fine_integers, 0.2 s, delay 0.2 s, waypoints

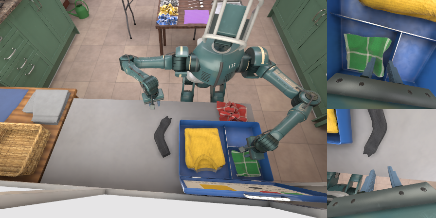R 301 -361 961, 0 0 -100, 33 -94 0, 36. L 525 171 850, 1 -1 -100, -100 -1 -1, 34. Base. Camera 718 -246 1725, -46 -7 -89, -6 100 -5
30089,-36131,96067,30928,5324,8,3561,52526,17105,84995,22310,-22097,202,3435,0,0,0

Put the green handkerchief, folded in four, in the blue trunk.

30133,-36028,96048,30961,5324,60,3561,52576,17126,82094,22334,-22126,267,3435,-8,36,3
